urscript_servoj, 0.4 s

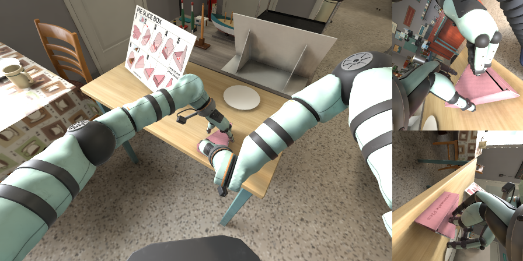R joints 95 41 -117 129 42 -99 99, 444 -110 60, 53 -46 -71, 64 77 -2, 0, tips 13 30 105, 14 48 106, 5 36 62. L joints 78 8 -62 50 127 -80 -59, 486 -138 61, 7 -15 -99, 56 82 -9, 54, tips 13 6 104, 13 -84 105, 5 -36 62. Torso joints 238. Base. Head -6 45. Camera 142 -9 555, 60 -7 -79, -10 -99 1
servoj([1.6648, 0.7157, -2.0345, 2.2443, 0.7359, -1.7291, 1.7308]) # right
rq_move(255) # right
set_thumb([0.013, 0.030, 0.105]) # right
set_index([0.014, 0.048, 0.106]) # right
set_middle([0.005, 0.036, 0.062]) # right
servoj([1.3686, 0.1349, -1.0799, 0.8737, 2.2241, -1.3888, -1.0319]) # left
rq_move(85) # left
set_thumb([0.013, 0.006, 0.104]) # left
set_index([0.013, -0.084, 0.105]) # left
set_middle([0.005, -0.036, 0.062]) # left
set_torso([0.238])
set_base([0.000, 0.000, 0.0000])
set_head([-0.1046, 0.7840])

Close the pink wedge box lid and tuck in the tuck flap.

servoj([1.6929, 0.7431, -2.0161, 2.2815, 0.7682, -1.7356, 1.7180]) # right
rq_move(251) # right
set_thumb([0.013, 0.028, 0.105]) # right
set_index([0.013, 0.050, 0.106]) # right
set_middle([0.005, 0.037, 0.063]) # right
servoj([1.3872, 0.1760, -1.0694, 0.9496, 2.2252, -1.3894, -0.9734]) # left
rq_move(63) # left
set_thumb([0.013, 0.010, 0.103]) # left
set_index([0.013, -0.089, 0.104]) # left
set_base([0.000, 0.000, 0.0001])
